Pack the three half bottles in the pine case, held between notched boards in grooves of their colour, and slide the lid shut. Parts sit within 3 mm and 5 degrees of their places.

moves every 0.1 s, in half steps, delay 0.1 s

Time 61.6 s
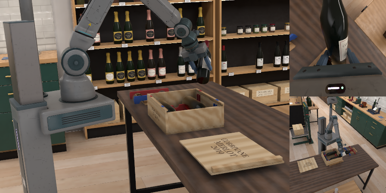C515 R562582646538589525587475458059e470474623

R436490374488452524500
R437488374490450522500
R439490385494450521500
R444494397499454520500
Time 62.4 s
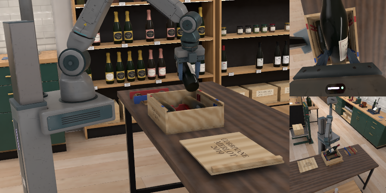C515 R540580603496597526598498521059e471474608

R495564488e544528505
R497540495
R498516501502500501500
hold
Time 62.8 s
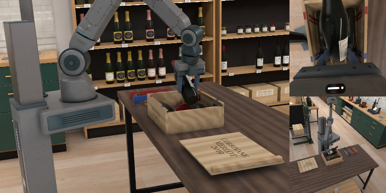C515 R538593600493596525597500526059e479478609

hold
hold
R498508499498500501500
R499522498490500499500e513510522
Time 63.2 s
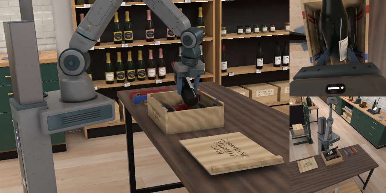C515 R538594600493596526597500526059e479479609

R501542498480500497500e519514548
R501550498473500493500e521518570
R499550496465500491500e519522587
R500544494461500492500e513528602
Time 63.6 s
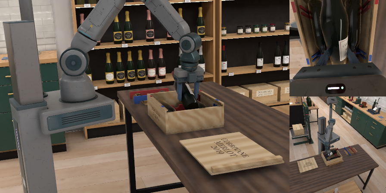C515 R538602599495599512597501526059e483481617

R499538496461500492500e512534606
R499536496463500490500e510540604
R499532496469500492500e508542591
R499528496477500494500e507544576
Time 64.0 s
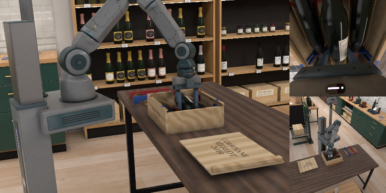C515 R538611598502599484597502525059e486488639

R501520498486500496500
R500514500
R498506499
R500500500
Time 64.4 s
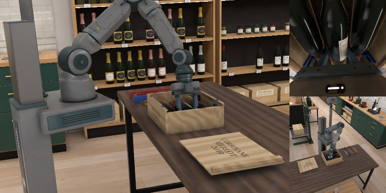C515 R538617597505596472597502525059e487495650

hold
hold
R500502500500500500510
R500502500500500500504
R500494500e496500507
